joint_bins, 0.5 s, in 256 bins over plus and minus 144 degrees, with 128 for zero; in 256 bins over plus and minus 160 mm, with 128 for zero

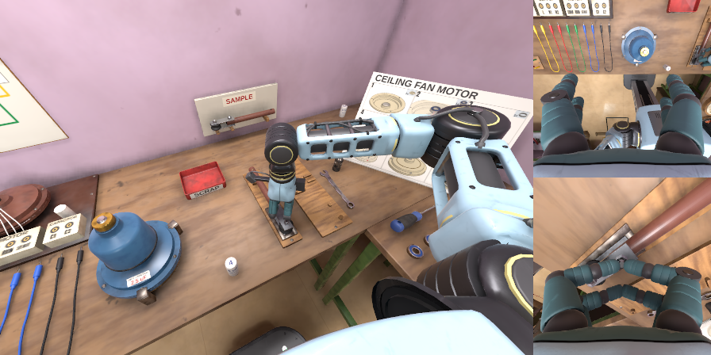R joints 93 57 -101 120 88 -87 100, 395 -213 43, -6 -6 -100, 79 -62 0, 3, tips 19 -10 108, 19 10 108, -19 5 107, -19 -5 107. L joints 161 30 -130 70 -38 115 -61, 412 240 459, 0 0 -100, 0 -100 0, 112, tips 19 66 131, 19 -66 131, -19 -66 131, -19 66 131. Torso joints 616. Base. Head -25 47. Camera 125 -34 516, 62 -29 -73, -42 -91 0

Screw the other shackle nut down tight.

128 128 128 128 129 129 156 0 128 128 128 128 128 128 128 128 128 128 128 128 128 128 128 128 128 128 128 255 128 128 128 128 128 128 128 128 128 128 128 128 128 128 128 128 128 128
